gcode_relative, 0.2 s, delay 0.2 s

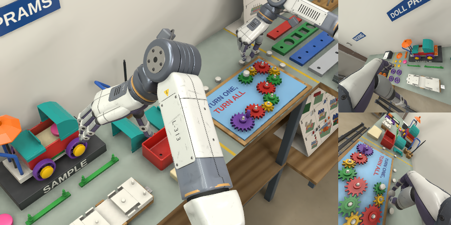R 305 -655 91, 0 0 -100, 83 56 0, 8, tips 15 30 124, 15 61 126, 7 44 63, -10 41 57, -22 41 51. L 625 -2 420, 0 0 -100, -100 0 0, 96, tips 15 12 123, 21 -106 124, 4 -106 125, -13 -107 122, -28 -104 102. Base. Camera 484 548 1074, 5 -68 -73, -100 -9 1

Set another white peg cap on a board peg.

T1 G91 G1 X-1.9 Y-0.3 Z-4.5 A0.0 B0.0 C-0.7 S0.0
T1 M100 (middle) 0.0 0.8 -1.0
T1 M100 (ring) -0.1 1.1 -1.1
